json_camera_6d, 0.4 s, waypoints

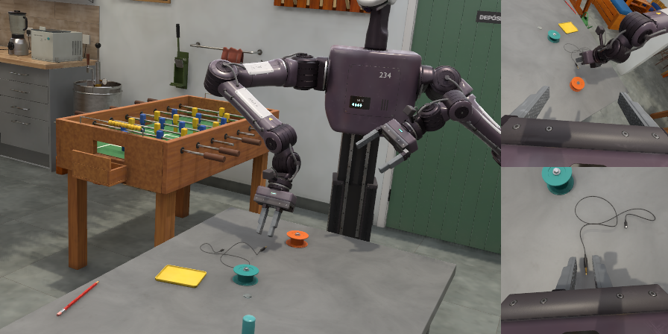R 42 182 1687, -30 93 -21, -89 -19 42, 24. L 348 -31 1711, -84 54 -3, -41 -59 69, 110. Base. Camera 688, 7 -96 -27
{"right": {"position": [0.042, 0.182, 1.687], "rotation": [-0.352, -0.316, -0.881, -0.886, -0.190, 0.422], "gripper": 0.024}, "left": {"position": [0.348, -0.031, 1.711], "rotation": [-0.358, -0.596, -0.719, -0.408, -0.592, 0.695], "gripper": 0.110}, "base": [0.000, 0.000, 0.000]}

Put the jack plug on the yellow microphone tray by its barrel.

{"right": {"position": [0.037, 0.224, 1.692], "rotation": [-0.359, -0.316, -0.878, -0.883, -0.192, 0.429], "gripper": 0.019}, "left": {"position": [0.348, -0.031, 1.710], "rotation": [-0.358, -0.596, -0.718, -0.408, -0.592, 0.695], "gripper": 0.110}, "base": [0.000, 0.000, 0.000]}
